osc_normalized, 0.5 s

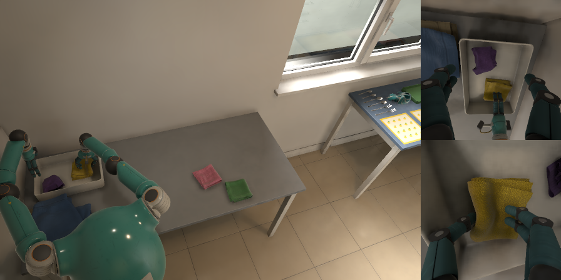R 649 -50 50, 6 22 -97, 24 95 22, 49, tips 0 -34 146, 12 32 147, -12 32 147. L 648 176 226, 7 1 -100, 97 -21 7, 122, tips 0 70 146, 12 -69 146, -12 -70 146. Base. Camera -589 -16 1567, 51 -40 -76, -55 -83 7

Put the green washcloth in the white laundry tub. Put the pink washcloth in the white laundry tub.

[-0.022, -0.004, 0.043, -0.014, 0.002, -0.001, 0.22, 0.000, 0.000, 0.000, 0.000, 0.000, 0.000, 0.000, 0.000, 0.000, 0.000, 0.000, 0.000, 0.000, 0.000, 0.000, -0.94, 0.000, 0.000, 0.000, 0.000, 0.000, 0.000, 0.000, 0.000, 0.000, 0.000, 0.000, 0.000]
